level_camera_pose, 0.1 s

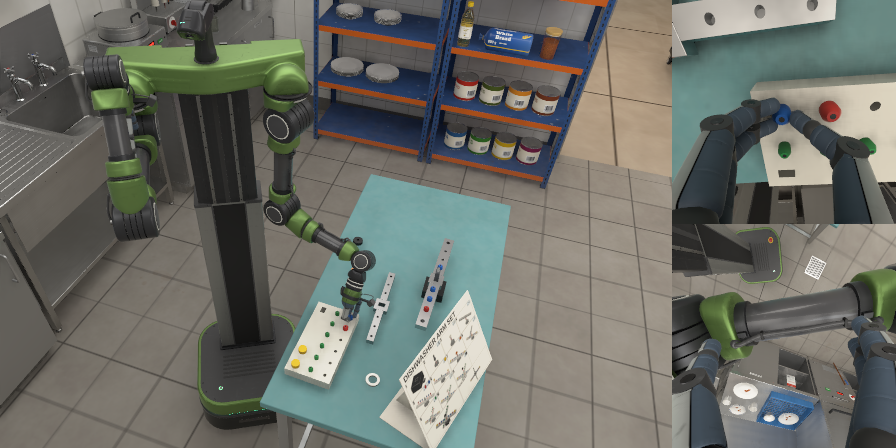R -504 792 1166, 0 100 0, 17 0 -98, 126, tips 0 -75 146, 12 74 147, -12 74 147. L 96 1546 1196, -1 100 0, -50 0 -87, 10, tips 0 14 145, 12 -13 147, -12 -13 147. Base. Camera 2451, 2 68 74, 100 -3 0
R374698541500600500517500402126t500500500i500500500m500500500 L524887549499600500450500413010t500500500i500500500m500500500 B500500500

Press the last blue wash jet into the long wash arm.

L524885549500600500450500413000t500481491i500514493m500514494
